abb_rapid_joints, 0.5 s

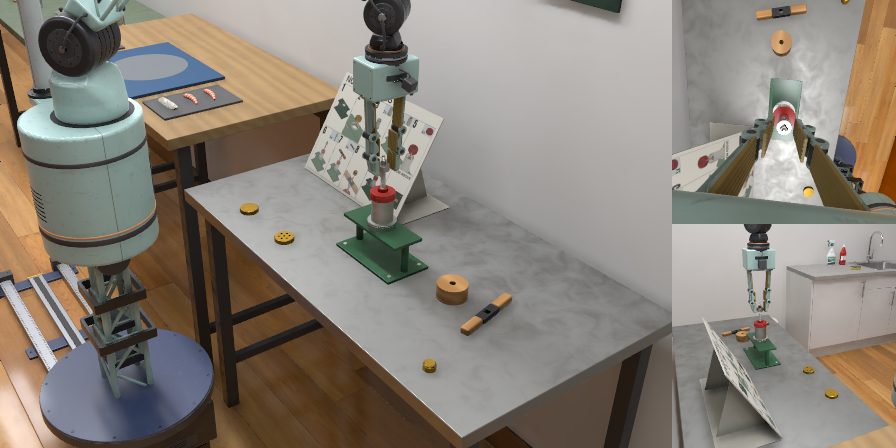R joints 49 37 111 0 32 -137, 500 -539 253, 0 0 -100, -100 4 0, 39. Torso joints 232. Camera -496 -1828 1030, 48 72 -50, 83 -56 -1
MoveAbsJ [49.0,37.5,111.0,0.2,31.6,-136.7], vmax, fine, tool0;
g_MoveTo 38.7;
Set_torso [232.5];

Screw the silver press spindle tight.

MoveAbsJ [49.0,37.3,111.4,0.4,31.0,-169.3], vmax, fine, tool0;
g_MoveTo 13.7;
